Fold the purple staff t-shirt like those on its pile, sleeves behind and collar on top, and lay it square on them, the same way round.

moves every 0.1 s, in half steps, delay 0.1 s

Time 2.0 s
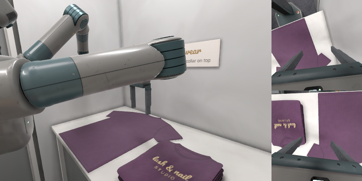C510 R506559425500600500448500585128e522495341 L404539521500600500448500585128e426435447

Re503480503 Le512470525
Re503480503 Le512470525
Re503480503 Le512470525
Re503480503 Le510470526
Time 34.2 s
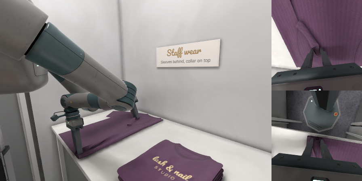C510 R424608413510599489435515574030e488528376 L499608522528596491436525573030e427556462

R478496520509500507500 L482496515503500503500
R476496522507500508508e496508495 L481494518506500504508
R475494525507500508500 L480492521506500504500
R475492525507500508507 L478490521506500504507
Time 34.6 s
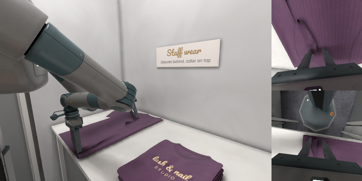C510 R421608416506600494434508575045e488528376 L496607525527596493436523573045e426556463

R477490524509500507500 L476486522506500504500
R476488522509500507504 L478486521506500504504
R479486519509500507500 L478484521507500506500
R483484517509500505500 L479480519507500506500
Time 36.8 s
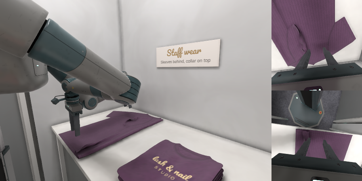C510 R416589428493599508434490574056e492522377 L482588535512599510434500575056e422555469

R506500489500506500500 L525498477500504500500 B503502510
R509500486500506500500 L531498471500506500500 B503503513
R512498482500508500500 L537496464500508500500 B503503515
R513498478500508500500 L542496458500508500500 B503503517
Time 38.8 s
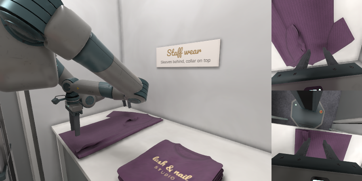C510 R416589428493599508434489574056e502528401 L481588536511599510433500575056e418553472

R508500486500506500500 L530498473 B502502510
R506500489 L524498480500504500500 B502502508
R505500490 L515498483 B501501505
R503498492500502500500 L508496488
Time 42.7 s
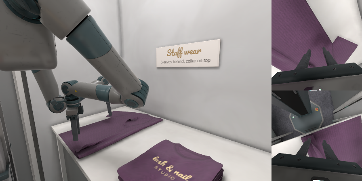C510 R420592421497600504478495598053e500528387 L446595514511599510477493597051e378554457

R512508480495534498500 L412508446500534506500e405502477
R510508481496534500500 L412506446498534507500e408498478
R511508483497536499500e501510476 L412506446498534507500e408494480
R512510482497536497500e503508481 L412504446498536507500e406490485
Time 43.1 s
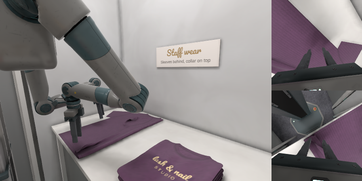C510 R422594418499600502498498600050e500531382 L432597505510599508497492600050e361555453

R512508482497534497500e506502489 L414504446497536508500
R511508483497534499500e506504483 L412504446497534508500
R511508483500534500500e506506476 L414506446497534508497
R510510481500536500500e510502481 L414506446498534507500
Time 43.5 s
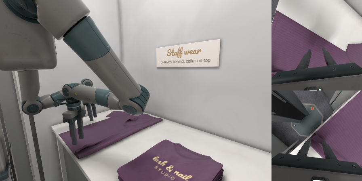C510 R424596416500600500518500598050e500533380 L417597497507600506518493598050e345553450

R510510481500534500500e515496490 L419504448498532507500
R508506486500524500500e513492499 L442502462498524505500
hold
hold
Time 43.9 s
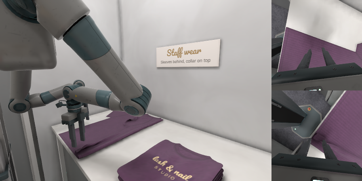C510 R426597413500600500535500594050e502533377 L405598490504600504534495594047e330549447

R501500497
hold
L499498496
hold
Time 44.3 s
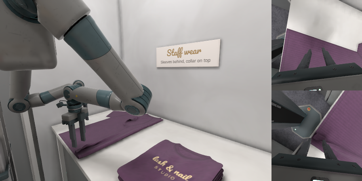C510 R426597413500600500535500594050e502532377 L405599489504600503535496594047e329548448

hold
hold
hold
R503504492500510500500 L476502482500512500500
R506508489500522500500 L449504464501522502500
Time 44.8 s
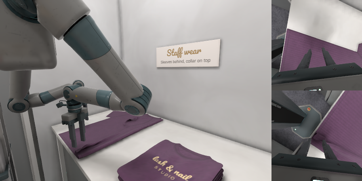C510 R426597413500600500535500594050e502532377 L405599489504600503535496594047e329548447

R509510484500532500500 L427506451499532503500
R511510483502534499500 L421508445499534503500
R510512481502534499500 L419508446499536503500e407448483
R512512482500534500500 L421510445499536503500
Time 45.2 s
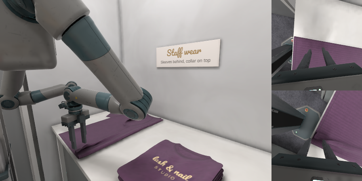C510 R427599411500600500550500586050e502535372 L393600482503600502550496586047e317542446

R512512482500536500500 L423510446499534503500
R511512485500534500500 L426510449498532505500
R509510486500530500500e500508472 L435510455498530505500
R508508488500524500500e505502485 L446508461499526503500
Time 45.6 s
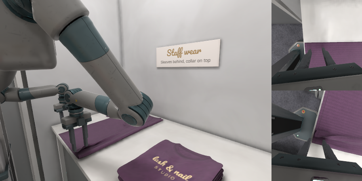C510 R429601409500600500566500575050e501537365 L381602474501600501566498575047e302533443

R505506491500518500500e510494498 L459506471498520501500
R505504491500514500500e510492505 L470504478498512501500
Re509492505 L482500486
L492500490500504500500
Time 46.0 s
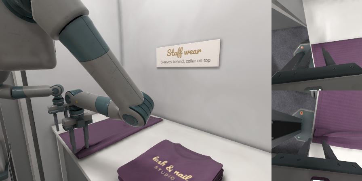C510 R430602408500600500574500567050e502537364 L374603470500600500574500567047e294526443

R499500496
hold
L499498498
hold
R501500497 L499500498
R502504499502500499500 L500504500
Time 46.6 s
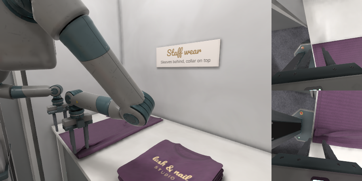C510 R430603407500600500575500567050e503537364 L374603469501600500575500566047e293525443

R506510500 L499510503
R509518501 L500516506501498502500
R512524502 L498522507e509510496
R512526502 L501524508e511512496
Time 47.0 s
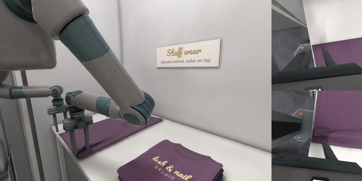C510 R431604408500600500575500567050e503537364 L373605470500600500575500566047e294525443

R510524503 L499524509
R507518502 L500518506
R504512500 L500512504
hold
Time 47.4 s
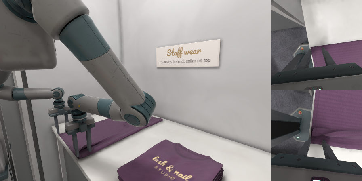C510 R433608409500600500575500567050e504537363 L374609472500600500574500567047e295527443

hold
hold
hold
R499502498 L499500498
R499504498 L499504498
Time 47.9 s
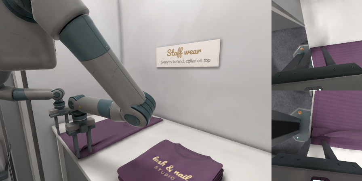C510 R433609409500600500575500567050e504537363 L374610472500600500574500567047e296527443

R499506498
R499506498 L499506496
R501506497 L499504496
R501506497 L499506496
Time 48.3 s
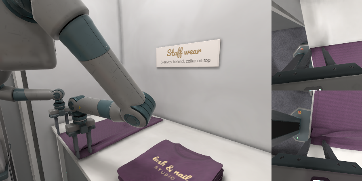C510 R433610409500600500575500567050e504537362 L373611472500600500574500567047e296527443

R501506497 L501504497500500500497
R499506498 L501504497
L499504498
L499504498
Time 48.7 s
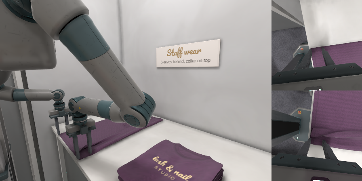C510 R433611409500600500575500567050e503537362 L373612472500600500574500567045e296527443

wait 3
R502504499 L502502499500500500503
R503504501
R505502502500500500494 L503502501500500500492
R506502504 L505502502
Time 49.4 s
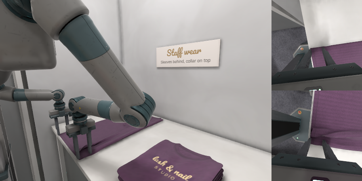C510 R433611409500600500574500567050e504537362 L374612472500600500574501567048e296528443

R508502503501500497494 L506502504502500499490
R508504503 L507502506502500499495
R508504503501502497495 L507502506502500499492
R508504503500502500500 L506502504
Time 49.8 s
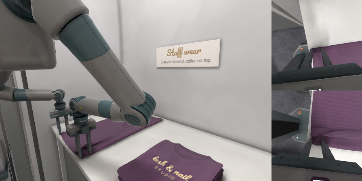C510 R434611410500600501574500567039e504537363 L374612472500600500574500567035e297528444

R508502503500502500494 L506502504500500500495
R508502503 L506504504
R508504503499500498494 L507502506500500500495
R508504503 L507502506
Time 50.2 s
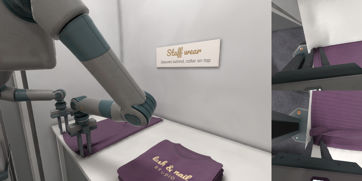C510 R434611410500600501575500566028e504536363 L375612473500600500574501567025e297529444

R508504503500500500494 L506504504503500501495
R508504503 L504504505
R508504503500500500494 L504502505502500499495
R508504503 L507502506
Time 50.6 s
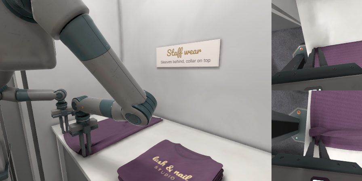C510 R435611411500600500575500566017e505536363 L376612474499600500575501567016e298529445

R508502503499500498496 L507504506500500500497
R508504503 L507504506
L504502505500500500495
hold
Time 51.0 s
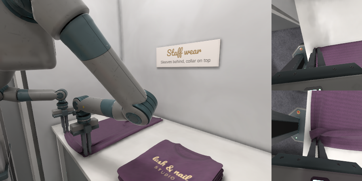C510 R436611412500600500575500566009e505535363 L377612475499600500575501567007e299530446

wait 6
L499504498
hold
L499502498
hold
hold
hold
hold
hold
L500504500
hold
hold
L499502498
hold
hold
hold
hold
hold
L500504500
hold
hold
L499502498
hold
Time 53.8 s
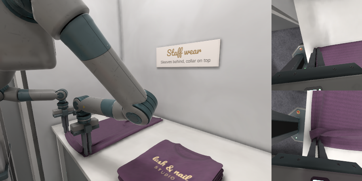C510 R436611412500600500575500566009e505535363 L377612475500600500575500566004e299530447

hold
hold
hold
L500504500
hold
hold
L499502498
hold
hold
hold
hold
L500504500
hold
hold
L499502498
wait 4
L500504500
hold
hold
L499502498
hold
hold
hold
Le507508484
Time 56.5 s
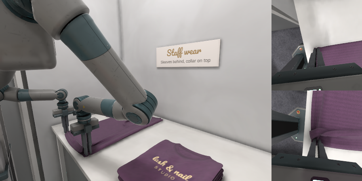C510 R436611412500600500575500566009e505535363 L377612475500600500575500566004e299530447

Le513518463
Le522526442
L500502500e529530431
Le531528432
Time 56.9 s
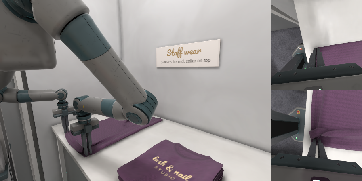C510 R436611412500600500575500566009e505535363 L377611475500600499575500566004e301532442

R502506499
hold
hold
hold
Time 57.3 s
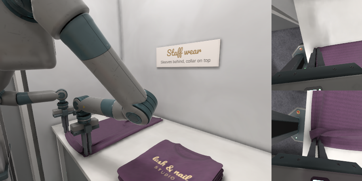C510 R436611412500600500575500566009e505535363 L377612475500600500575500566004e304535434

R507500502502500499500 L503496503502500499500
R511492506 L509490505
R518480512503500497500 L516478513504498499500
R523468519504500494500 L523468519505498496500
R529454525504500494500 L530454527505500496500
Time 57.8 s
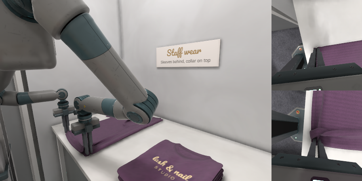C510 R438610413500600501575499567009e506534364 L378610476500600500575500567004e305536435

R533446530506500493500 L536446531506500493500e519514527
R537440535506500493500 L542440537506500493500e526518533
R542438537506500493500 L545438538506500493500e531518535
R545438538506500493500 L548438541506500493500
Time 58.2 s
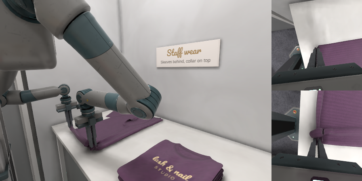C510 R443602418504600504575495566008e510531367 L384603481503600503574495567004e307537438

R546438540507500491500 L550440540508500493500
R548442539507500491500 L551442542508500493500
R548444541507500491500 L551444542508500493500
R550446545507500491500 L552446544508500493500e544518547
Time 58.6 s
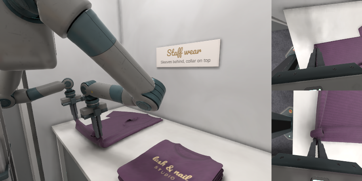C510 R451592425508599507574489566008e514526371 L392593489507599507574490566004e313540446

R552448544507500491500 L552446546507500491500e545518545
R552450544509500490500 L555448547509500490500e547516544
R554450545509500490500 L555448547509500490500e548514546
R554450545509500490500 L555450547509500490500e548510546
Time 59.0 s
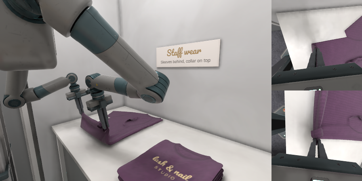C510 R459584433513599511574483566008e518520375 L401584496512599511574484566004e320543453

R555450547509500490500 L555450547509500490500e549510548
R555452547509500490500 L558450548511500489500e551508547
R555454547509500490500 L558452550511500489500e553508548
R558454550509500490500 L558452550511500489500e553504548
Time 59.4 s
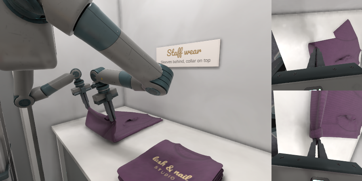C510 R468576440518597516572476565008e523513378 L410576504517597516572476565004e328544461

R558456550509500490500 L559454552509500490500e555502547
R559458552509500490500 L561456551509500490500e555500547
R558458550509500490500 L561456551509500490500e556500545
R561460551509500490500 L561460551511500489500e555500543
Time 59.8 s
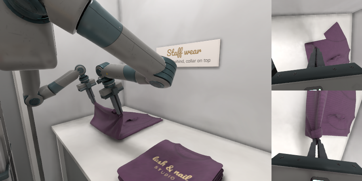C510 R478569449524595520571469563008e526507380 L420569513522595521571469563004e337545468

R558462548510500492500 L558460550511500489500e552498540
R552468544510500492500 L552466546509500490500e546496536
R545474538508500493500 L545472538507500491500e540494530
R534480527506500493500 L534478527e532496522
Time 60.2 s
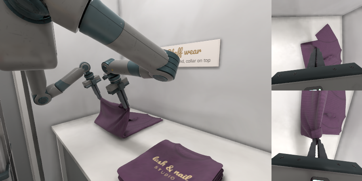C510 R487563458528593525569462562008e529501382 L430563522527593526569462562004e345545475

R524486518 L524484518505500496500
R514490509 L513490510503500497500
hold
L502496499
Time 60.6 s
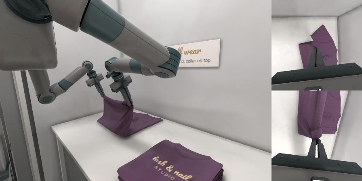C510 R492561462531591527568459561008e530499383 L435560526530591528568459561004e349544478

hold
hold
hold
hold
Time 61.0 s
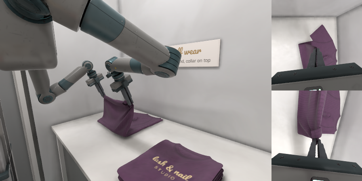C510 R492560462531591527568459561008e530498383 L435560527530591528568459561004e349544478

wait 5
R505500502 L505498502
R513500510 L512500508
R523502521502500499500 L524502518
R533506530 L534506527502500499500
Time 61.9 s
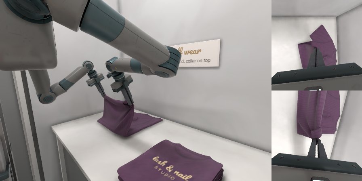C510 R493561463531591527568459561008e530498383 L436560527530591528568459561004e350544479

R545512538503500497500 L546510540
R554516545 L554516545503500497500e549496520
R558520550503500497500 L561520551e552496518
R562524553504500499500 L562524553502500495500e553496516
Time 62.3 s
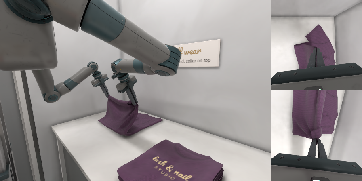C510 R501563470532591528568458560008e531497384 L443563534531591528568458560004e355543482

R559530552504500499500 L560528554e552496516
R559534552504500499500 L559532552505500496500
R556538549503500497500 L556538549
R552542546503500497500 L552542546
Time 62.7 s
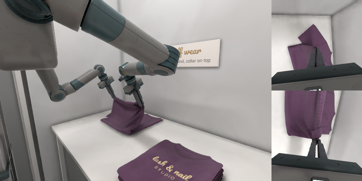C510 R511568479532590529567457560008e530497385 L454568543532590529567457560004e364543485

R545542538 L545542538503500497500
R536538531 L538538530
R526530522504500499500 L528528521
R518522514 L518520514
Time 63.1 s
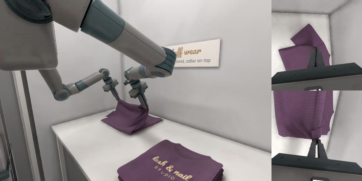C510 R518575486533590529567456559008e527498388 L461575550533589530567455560004e370542486

R511512506 L509512507
hold
R502498499
hold
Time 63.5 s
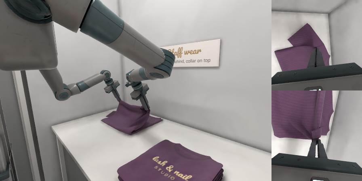C510 R520578488534589530567455559008e526499389 L463578552534589530567455559004e372541487

hold
hold
hold
R499496498
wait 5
L501496497
Le509504501
R499496496e503504503 L501494497e510510503
Re506508504 Le509518507
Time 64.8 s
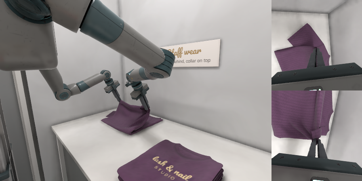C510 R520578488534589530567454559008e526499389 L463578552534589530567455560004e372542487

Re508512503 Le509524512
R501496497e510518503 L499496498e510528513
Re510522503 Le510532515
Re512524502 Le513536516
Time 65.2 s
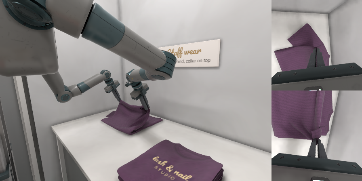C510 R520577488534589530567454559008e528501389 L463578552534589530566455560004e373545488

Re512526504 Le514538518
Re512526504 Le514540520
Re510526505 Le515540522
Re510526505 Le517540521
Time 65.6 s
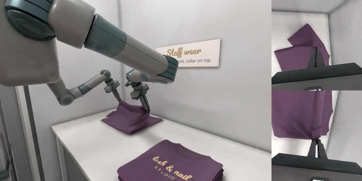C510 R520577488534589531567454559008e530505389 L463578552534589530566455559004e374551490

R499498496e510526505 Le517540521
Re510526505 Le517538521
Re509524505 Le516534519
Re506522504 L499498498e515530518
